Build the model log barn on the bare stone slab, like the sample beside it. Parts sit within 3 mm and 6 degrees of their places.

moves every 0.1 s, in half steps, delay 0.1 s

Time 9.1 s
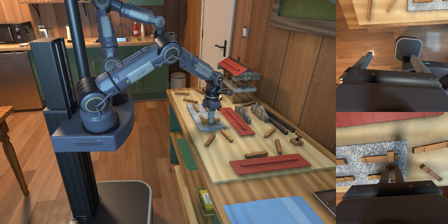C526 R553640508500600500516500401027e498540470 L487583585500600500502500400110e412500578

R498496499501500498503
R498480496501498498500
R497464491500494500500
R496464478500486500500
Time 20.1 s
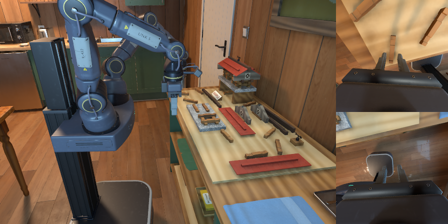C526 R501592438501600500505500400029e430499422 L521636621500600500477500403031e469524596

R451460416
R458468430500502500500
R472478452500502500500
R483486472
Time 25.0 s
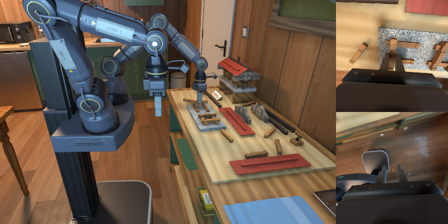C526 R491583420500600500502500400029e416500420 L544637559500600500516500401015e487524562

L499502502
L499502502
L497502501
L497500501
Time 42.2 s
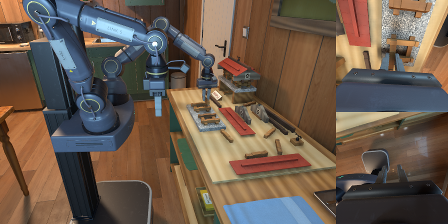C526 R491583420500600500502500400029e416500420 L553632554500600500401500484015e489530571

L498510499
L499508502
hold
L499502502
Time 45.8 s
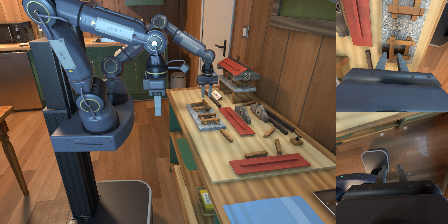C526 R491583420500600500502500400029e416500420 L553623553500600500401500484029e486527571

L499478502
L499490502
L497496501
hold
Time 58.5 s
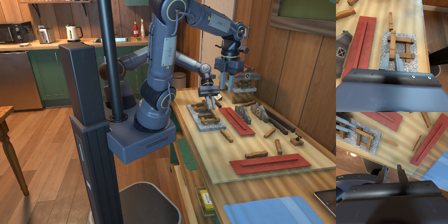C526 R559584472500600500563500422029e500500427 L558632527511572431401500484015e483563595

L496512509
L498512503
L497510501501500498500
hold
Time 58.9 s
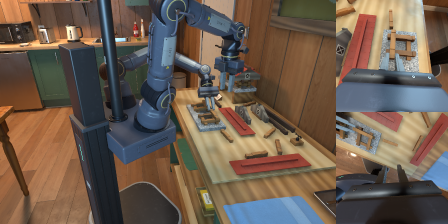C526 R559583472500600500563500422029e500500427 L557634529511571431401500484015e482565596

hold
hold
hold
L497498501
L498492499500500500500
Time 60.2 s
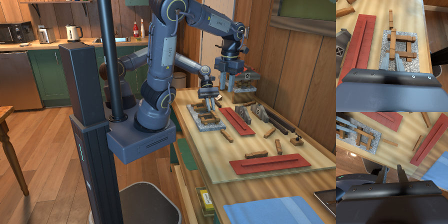C526 R559583472500600500563500422029e500500427 L558635527512572431401500484015e483565595

hold
L498498503
L497500501
L497502501
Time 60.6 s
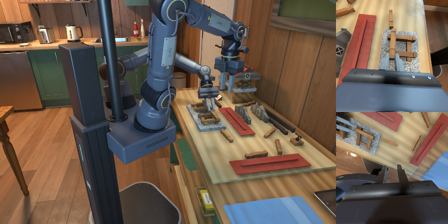C526 R559583472500600500563500422029e500500427 L557635527512571431401500484015e482565595

hold
L497502501502500501500
hold
hold
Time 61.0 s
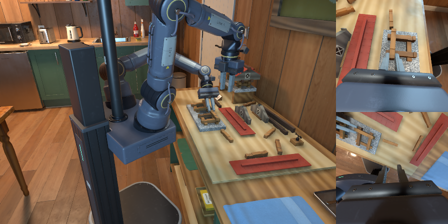C526 R559584472500600500563500422029e500500427 L557635527511572431401500483015e483565595

hold
L497502501501500498514
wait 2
L497502501502500501500
L498498499
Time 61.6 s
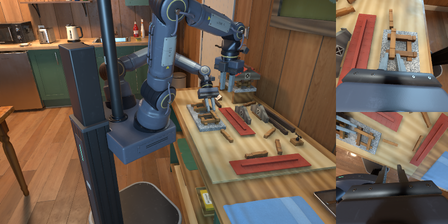C526 R559584472500600500563500422029e500500427 L557636528512572431401500483029e483565595

hold
R504504498500498500503 L497490505
R519516493500494500500 L494476515
R540532491500488500500 L486464524502494501500
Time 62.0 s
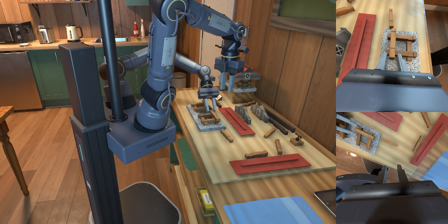C526 R560584472500600500564500423029e501500428 L557634528512572432401500483029e482564596

R561548485500482500500 L474458528506486502500
R572558483500480500500 L462460532509476501500
R578564480501478498500 L452464535511470502500
R578564480499476497500 L445470538511466505500
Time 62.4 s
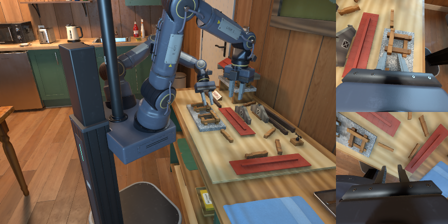C526 R574595469499600500573501432032e514500439 L552627534519575437404500471029e471550600

R578562480499476497500 L444472540511466505500
R580564482501478498500 L442472543511464505500
R578564480501478498500 L442472543510466507500
R580564482498478499500 L439470543512464508500
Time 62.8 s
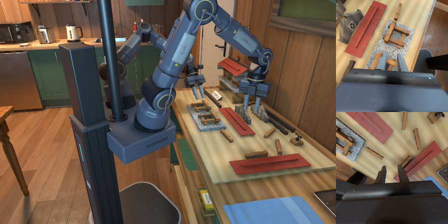C526 R591609465499600500583501445032e531506449 L540621543531581450415500448029e457533598

R580562482498478499500 L439472543512464508500
R579562483501478498500 L439472543510464509500
R576560481501478498500 L439474543509466511500
R572560483501478498500 L439472543509466511500
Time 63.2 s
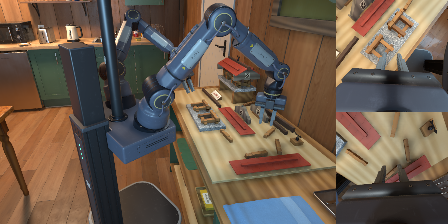C526 R607622461499600500591501459032e547518452 L528615552537586465431500427029e443517590

R566558484499480497500 L438472542508464510500
R550546490499486497500 L438472542507464512500
R531534494501492498500 L437472544507464512500
R514520497501496498500 L435472543505466513500
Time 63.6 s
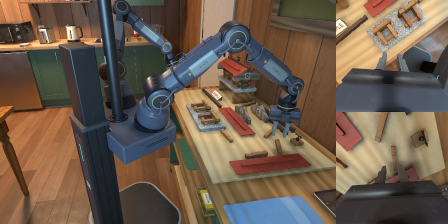C526 R620634458499600500596500471032e557530452 L515609562537591480453500412029e430507579

R503510499 L435472543505466513500
R500504500 L435472543505464513500
L435472543504464512500
L435472543503464514500
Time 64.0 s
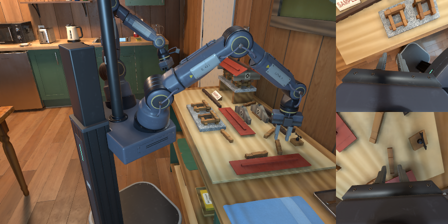C526 R622636458500600500596500472032e558531452 L502603570532594493477500403029e418501568

L433472542502464516500
L434472540500464514500
L433472542500464514500
L434472540498464513500
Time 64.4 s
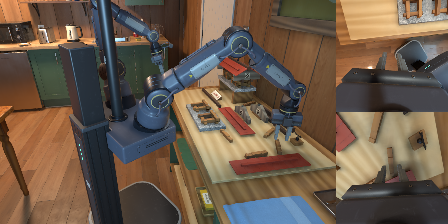C526 R622636458500600500596500472032e558531452 L488597579524597501504500400029e409499559

L434472540498464513500
L433472539498464513500
L433472539498464513500
L435472538495464514500
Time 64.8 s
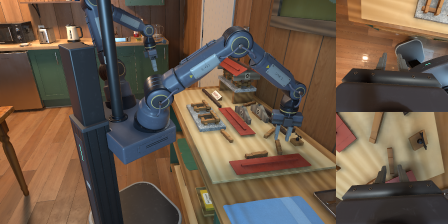C526 R621636458500600500596500472032e558531452 L475592588514599504529500404029e404499552

L433470539494464513500
L435472536494466513500
L440474532495468511500
L453480526496474509500
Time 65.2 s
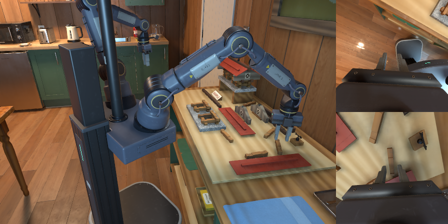C526 R621636458500600500596500472032e558531452 L462586596504600502552500415029e402499549

L469486518497482505500
L482492509498490503500
L489496505
L493498503500498500500
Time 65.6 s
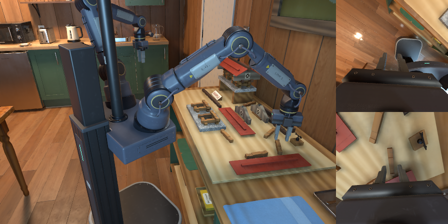C526 R621636458500600500596500472032e558531452 L456583599500600500562500422029e402499548

hold
hold
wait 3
R497498501 L498500499
hold
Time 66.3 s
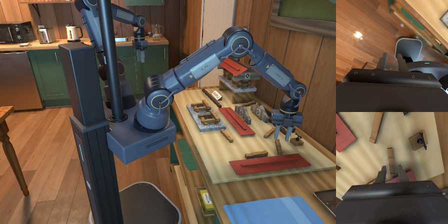C526 R621636458500600500596500472032e558531452 L456583599500600500563500422029e402499548

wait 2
R494518501
R493540503500498500500
R494552501
R498544499
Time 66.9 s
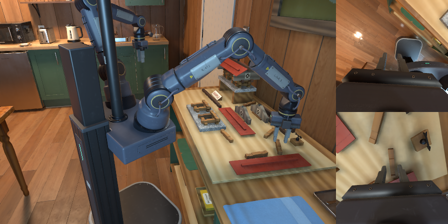C526 R621642458500600500596500473032e561534453 L456583599500600500563500422029e402499548

R498526499
hold
hold
R497496501500500500468
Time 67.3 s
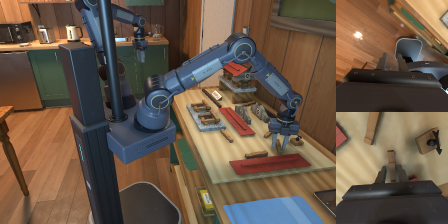C526 R621647458500600500596500473032e562536453 L456583599500600500563500422029e402499548

hold
R500498500
hold
hold
hold
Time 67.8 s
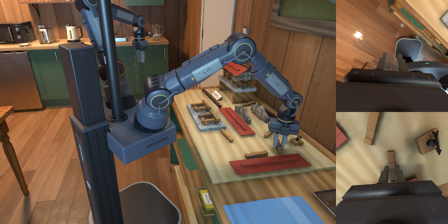C526 R621647458500600500596500473015e562537453 L456583599500600500563500422029e402499548

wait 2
R497494501
R493478503
R487460508500498500500
R464454524500494500500
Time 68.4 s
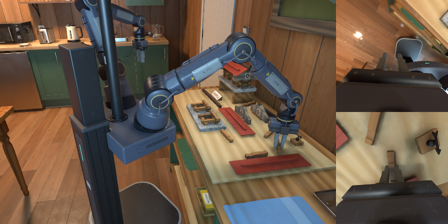C526 R620644459500600500596500473015e560534453 L456583599500600500563500422029e402499548

R438460542500490500500
R420468557500488500500
R413476562500486500500
R406480567500484500500 L498500499
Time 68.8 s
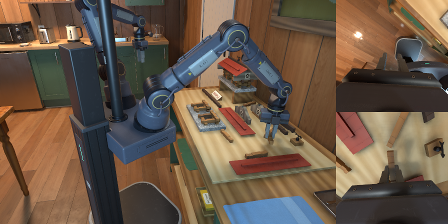C526 R607637468500600500598500480015e551522456 L456583599500600500563500422029e402499548

R409482564499486502500
R406480567501486503500
R408480565502484501500
R406482567500484500500
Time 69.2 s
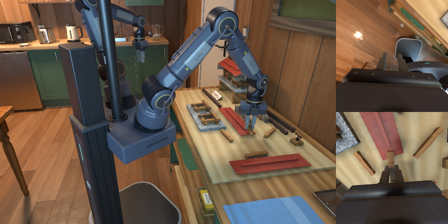C526 R588633482500600500600500491015e542513460 L456583599500600500563500422029e402499548

R408482565500484500500
R409482567500486500500
R408482565502486501500
R409482564501484503500
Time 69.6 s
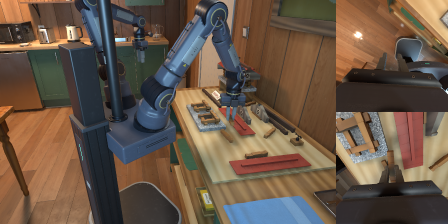C526 R569629496501600500600499502015e534508464 L456583599500600500563500422029e402499548

R411484563499484502500
R421490556500488500500
R433498546500490500500
R448508537502492501500e486498534
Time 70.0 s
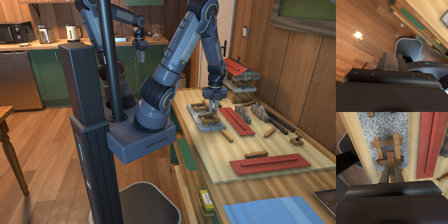C526 R551627509500600500599500512015e528505469 L456583599500600500563500422029e402499548

R462516528502494501500
R478522514500496500500
R489522505
R496518499
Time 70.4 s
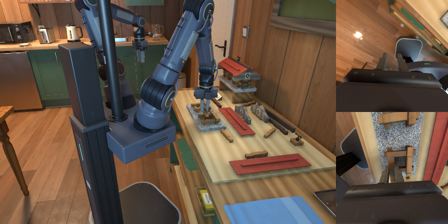C526 R545631514500600499599500516015e527506476 L456584599500600500563500422029e402499548

R498514499
R499510497
R499508497
hold
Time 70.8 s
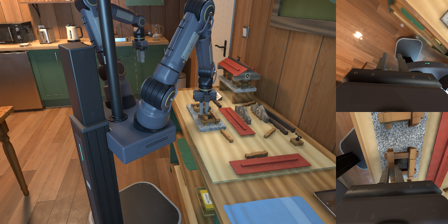C526 R544633514500600500599500516015e528507478 L456583599500600500563500422029e402499548

R498504499
hold
hold
R501500498
